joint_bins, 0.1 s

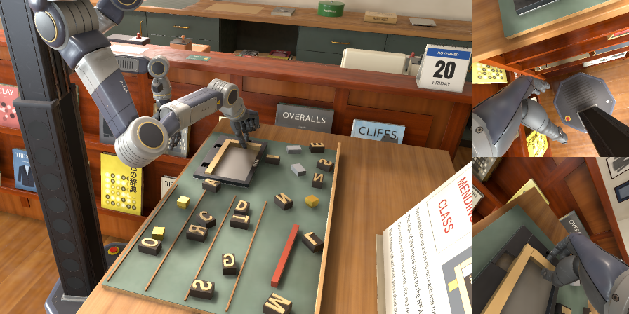R joints 27 42 -85 87 44 -49 -27, 467 49 37, 27 -3 -96, 20 98 3, 9, tips 16 29 124, 16 61 125, 6 45 62, -10 42 56, -22 41 51. L joints 20 -42 -15 125 0 -80 0, 164 126 -9, -52 -22 -82, -84 -3 54, 96, tips 15 12 123, 21 -106 124, 4 -106 125, -13 -107 122, -28 -104 102. Torso joints 672. Base. Camera 492 -1079 645, -4 86 -51, 100 6 3

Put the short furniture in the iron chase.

128 131 130 133 129 123 130 55 128 121 128 127 136 128 128 127 132 128 128 131 127 129 130 128 128 128 128 128 128 128 255 128 128 128 128 128 128 128 128 128 128 128 128 128 128 128 128 128 128 128
